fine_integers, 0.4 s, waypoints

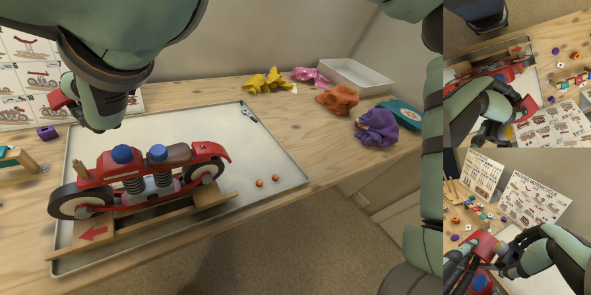R 528 -29 308, -28 38 -88, 95 26 -19, 40, tips 13 13 107, 21 65 106, 3 66 106. L 494 31 304, 84 48 -25, 22 12 97, 3, tips 14 -35 104, 18 -50 105, 4 -51 105. Base. Head -25 31. Camera 237 -39 453, 58 -37 -73, -41 -90 13
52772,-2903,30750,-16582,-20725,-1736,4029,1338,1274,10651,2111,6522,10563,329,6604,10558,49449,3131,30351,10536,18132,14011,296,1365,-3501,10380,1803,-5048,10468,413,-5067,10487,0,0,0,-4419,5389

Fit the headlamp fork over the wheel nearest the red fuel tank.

52732,-2888,30753,-16550,-20743,-1731,2541,1335,4058,10097,1946,5145,10290,372,5286,10233,49482,3145,30354,10532,18132,14004,901,1363,-3246,10380,1798,-5454,10467,413,-5401,10503,0,3,0,-4415,5389
